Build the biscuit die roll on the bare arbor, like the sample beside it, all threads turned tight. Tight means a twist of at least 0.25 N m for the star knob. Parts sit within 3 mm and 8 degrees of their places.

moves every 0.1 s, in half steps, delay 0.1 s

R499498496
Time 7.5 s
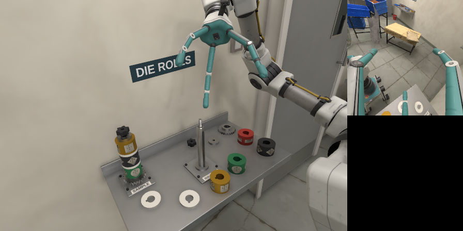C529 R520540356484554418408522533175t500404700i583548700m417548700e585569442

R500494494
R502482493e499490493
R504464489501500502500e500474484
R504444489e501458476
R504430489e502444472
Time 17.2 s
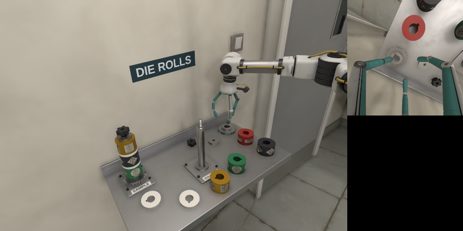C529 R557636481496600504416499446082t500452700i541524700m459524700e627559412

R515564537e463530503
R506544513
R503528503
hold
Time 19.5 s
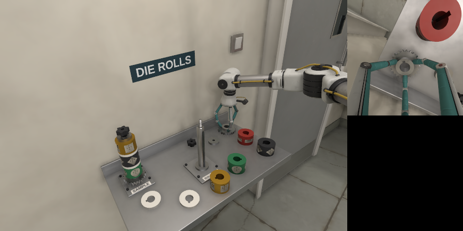C529 R560656488497600504416500446048t500469699i527515699m474515699e619568413

R499484496
R498462494i465479486m534479486
R489434481
R478402461503504500500e526456496
R464380433508508504500e549448495
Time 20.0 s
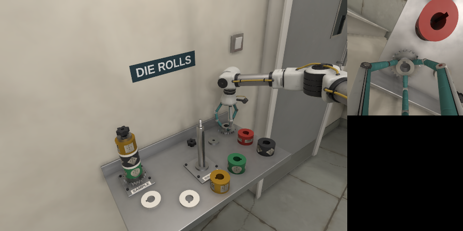C529 R560653488497600504416500446047t500470699i526516699m474515699e620567413

R451370411514516507500e562444492
R445370395519524513500e578452487
R440374386524530519500e578458484
R440376383525536521500e565464484
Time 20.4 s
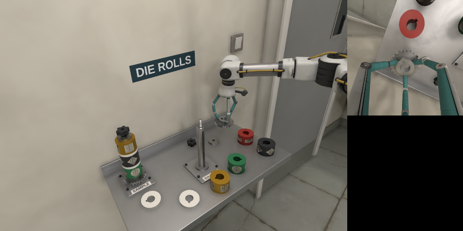C529 R553635477494599511412500452047t500470699i526516699m475515699e630559412

R437378383521538522500e544464487
R436378384514540520500e510462494
R435378387504540515500e485452497
R434378391494540508500
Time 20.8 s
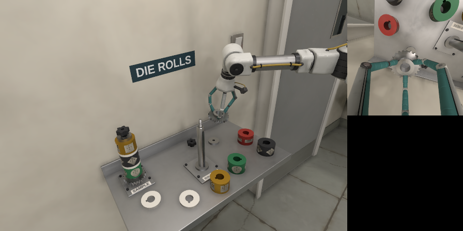C529 R543616460487596525405495470047t500470699i526516699m475515699e638552409

R432376392482540500500
R431378394474538494500e401430500
R428380393468538487500e387426494
R428392391468534487500e387430488
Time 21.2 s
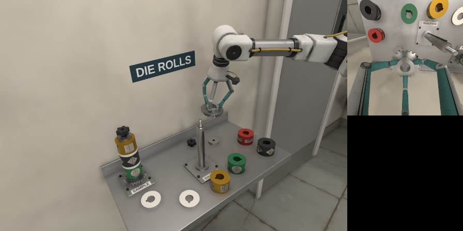C529 R533598444490597522401492492047t500470699i526516699m475515699e628543410

R430408389474528488500e396438483
R436440397482520491500e418454483
R445478410489514493500e441480490
R462512433e463500497
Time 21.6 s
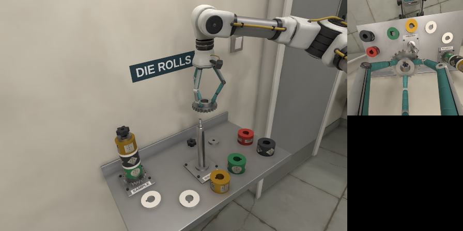C529 R522584427499600508400498509047t500470699i526516699m475515699e611532408

R478538458e485518504
R490550479e498522507
R498552491
R500548494
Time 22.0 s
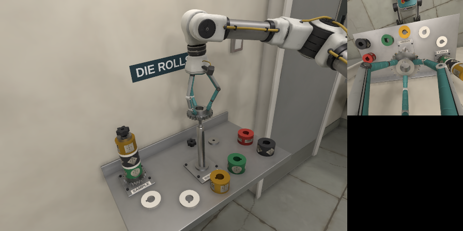C529 R517588418501600505401500513047t500470699i526516699m475515699e606533407

R499538496
R499526496
hold
hold
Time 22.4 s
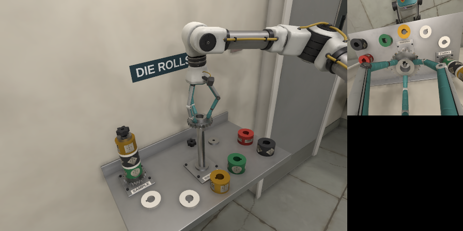C529 R517596418501600505401500513047t500470699i526516699m474515699e607536409

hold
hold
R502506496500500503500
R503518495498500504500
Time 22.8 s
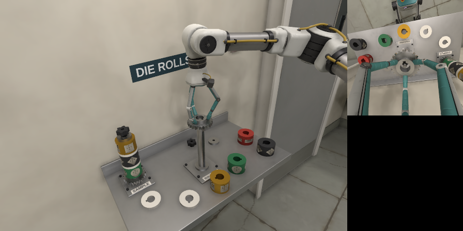C529 R517597418501600505401500513047t500470699i526516699m474515699e607537409

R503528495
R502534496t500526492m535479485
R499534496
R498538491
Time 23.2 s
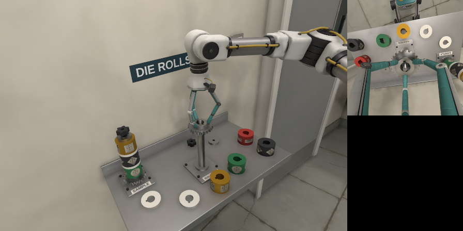C529 R517601418499600505401498513015t500485695i510506694m487507695e609539410

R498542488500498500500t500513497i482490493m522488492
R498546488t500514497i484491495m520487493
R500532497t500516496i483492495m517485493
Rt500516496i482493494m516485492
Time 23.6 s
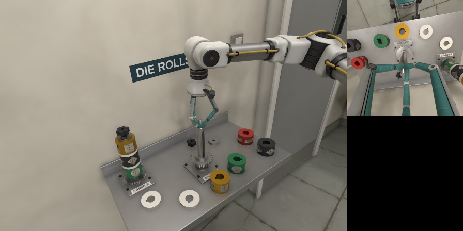C529 R516606417498600505401498512000t500491693i503498691m500505693e609542410

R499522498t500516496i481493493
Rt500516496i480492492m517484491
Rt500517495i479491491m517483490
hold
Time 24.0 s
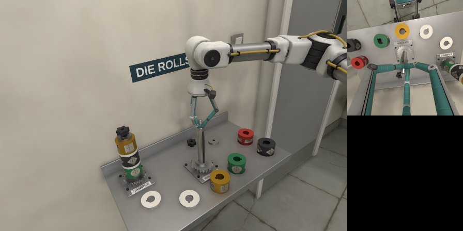C529 R517606417498600505401497512000t500492694i503499693m501506694e609542410

R499518498t500509497i489496496m509491495
R499502498t500500499i499500500m499500500e503496500
R499484498t500499500i501501500e500486497
R499462498t500496501i504503501m495501501e499480496
R500442497t500488503i513510504m484505503e502472493
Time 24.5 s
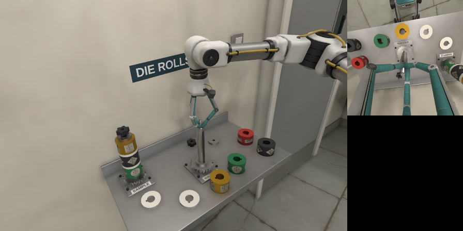C529 R516605417499600505401498512002t500489694i504499693m500508695e608541410

R500428497t500480504i519514505m477507504
R508440494t500474504i522515505m475509504
R516464494t500477502i521513502m478509502
R535498494501500502500t500480501i519511501m481509501
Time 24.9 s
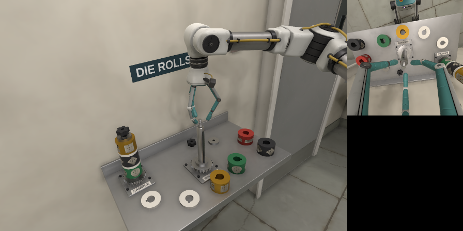C529 R517596417498600505401498512050t500465699i526514699m475516699e608537409

R559536492504502505500t500482500i517510500m482509500
R583568490509502513500t500487500i513508500m486508500
R602590487514504525500t500494500
R610602485513504531500t500500501
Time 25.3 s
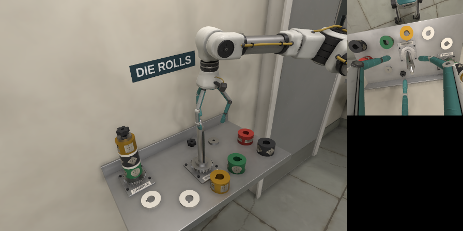C529 R526601416495600508401494512095t500444699i546526699m454527699e618539410

R615606484507504530500t500501500e684580473
R610608485498502523500t500501500e666574461
R606610489488502513500
R596610489484502506500
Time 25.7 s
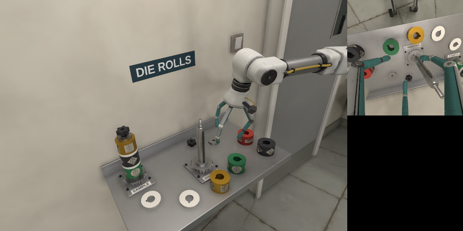C529 R543618415479597512403478514098t500445700i547527699m452528699e646551407

R582608491486502502500
R560594494490500501500
R535574494
R516550497
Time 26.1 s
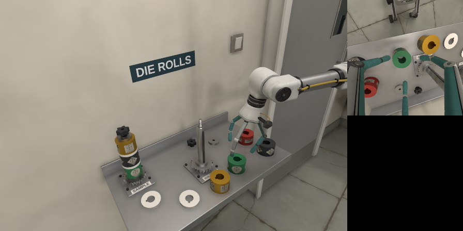C529 R555635414478597504404477516098t500445700i547527699m452528699e661560401

R505534496
R500520497
hold
hold
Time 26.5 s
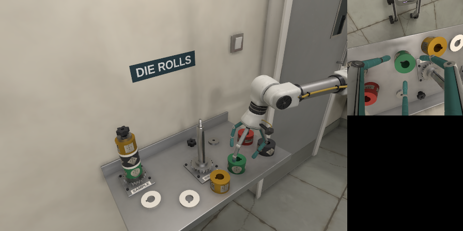C529 R556641413478597504404477516098t500445700i547527699m452528699e663563400

hold
hold
R499516498t500505500i495498500m504497500
R500536500
R500550500t500505500i495497500m504497500
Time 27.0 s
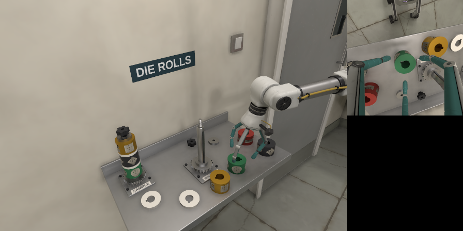C529 R556642414478597504404477516093t500447700i545526699m454527699e663564400

R500550500t500505500i496497500m505498500e500514500
R499538498t500505500i496497500m505498500
R500526497t500505500i496497500m505498500
Rt500505500i499500500m504497500
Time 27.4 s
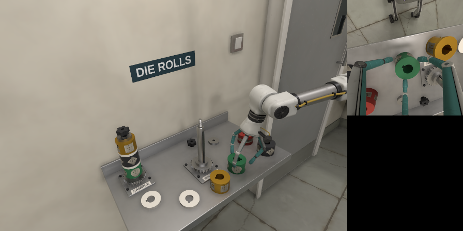C529 R556650414478597504404477516081t500454700i541523699m459524699e662566400

Rt500505500i500501500m499500500
Rt500505500m499500500
Rt500505500
Rt500505500
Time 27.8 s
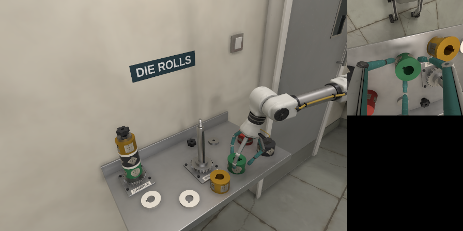C529 R556651414478597504404477516078t500460700i541524699m458524699e662566400

Rt500505500
Rt500505500
Rt500505500
Rt500505500
Rt500508498i489493499m511494499
Rt500516495i477486496m523487496
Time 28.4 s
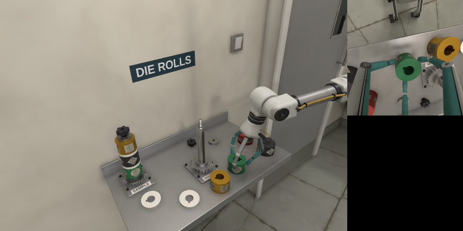C529 R556651414478597504404477516073t500467700i541524699m458524699e662566400

Rt500523493i467481493m533481493
Rm532483493
Ri468483492
R497484497
R497460497
R497424497501504502500
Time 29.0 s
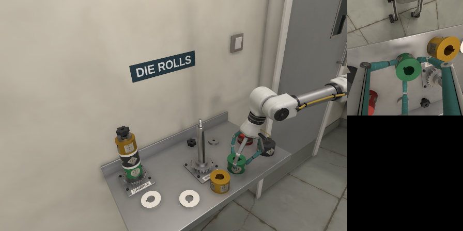C529 R556651414478597503404478516068t500469698i539522699m460522699e662566400

R499384498503510500500
R499350496505520503500
R498332494508534506500e515448490
R494326492511544509500i468484492e511444491
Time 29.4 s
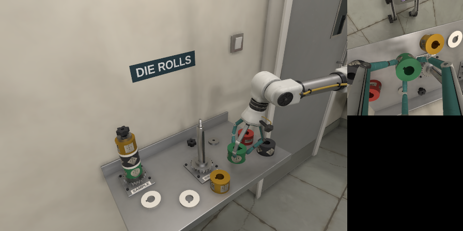C529 R556634414477597507405476522068t500469698i539522699m460522699e663562400

R485326492509552511500e494438500
R471328493505556509500e464432510
R452334496500558506500m533485492e437426522
R428344498494558500500e401414532
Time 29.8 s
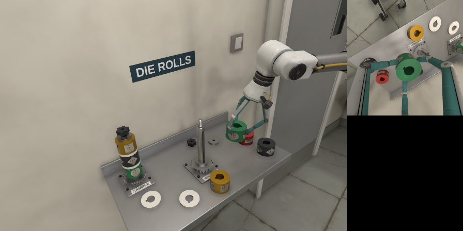C529 R553607414476595517416470546068t500469698i539522699m460522699e662553400

R402358499488558495500e362408536
R378384499488552492500e338412532
R358418500488544492500e329428524
R358454500492534494500t500520495i467485492e344448514
